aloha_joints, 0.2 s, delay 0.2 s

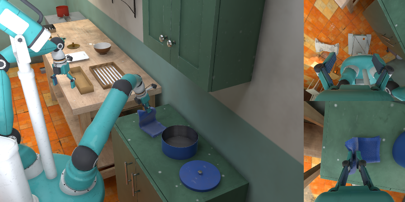R joints -2 48 71 -40 51 54, 667 -256 113, 29 -18 -94, -53 -85 0, 7. L joints -26 17 87 -18 85 29, 434 123 330, 0 0 -100, 0 -100 0, 96. Torso joints 523. Camera -766 -787 1111, 80 28 -52, 32 -95 -1
[-0.448, 0.289, 1.525, -0.315, 1.489, 0.499, 1.00, -0.027, 0.839, 1.232, -0.699, 0.883, 0.935, 0.08, 0.523]

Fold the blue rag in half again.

[-0.451, 0.289, 1.526, -0.315, 1.489, 0.502, 1.00, 0.007, 0.803, 1.297, -0.685, 0.808, 0.927, 0.06, 0.523]
